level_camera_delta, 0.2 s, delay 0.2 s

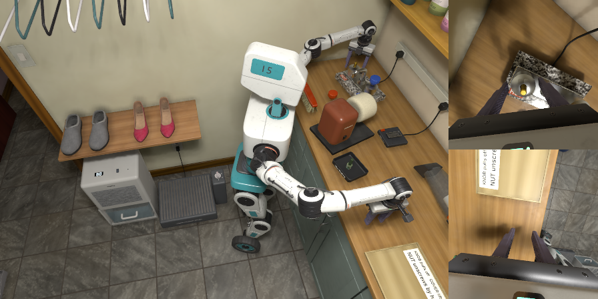R 547 1202 521, 0 100 0, -99 0 -17, 47. L 710 1217 1484, 0 100 0, 80 0 -60, 83. Base. Camera 1310, -4 80 60, 100 5 0

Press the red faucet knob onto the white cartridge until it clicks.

R500500500500500500500 L490441496500492500500 B500500500
